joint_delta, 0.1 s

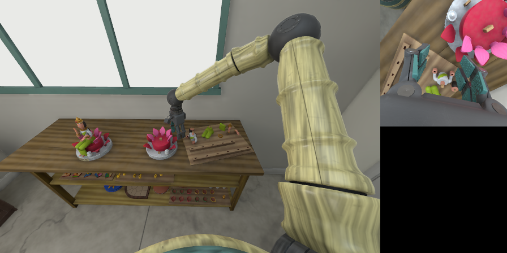R joints 128 27 35 102 -57 -54 -56, 756 -165 162, 0 0 -100, 97 23 0, 65. Torso joints 641. Base. Head -19 38. Camera 132 -29 703, 75 -25 -61, -32 -95 0

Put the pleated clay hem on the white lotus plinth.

R494544483476489487431506
